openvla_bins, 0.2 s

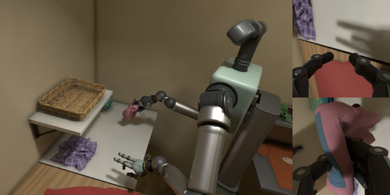R -84 67 1432, -78 32 53, 52 81 28, 7, tips 0 -14 145, 23 7 147, 0 11 147, -23 7 147. L -107 409 1090, -73 36 58, 54 82 17, 24, tips 0 22 145, 23 -99 132, 0 -20 146, -23 -102 129. Base. Camera 1833, 13 -84 -53

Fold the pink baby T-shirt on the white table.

135 143 116 128 125 126 0 128 128 128 128 128 128 128 128 128 128 128 128 128 128 128 128 128 128 49 128 128 128 128 128 128 128 128 128 128 128 128 128 128 128
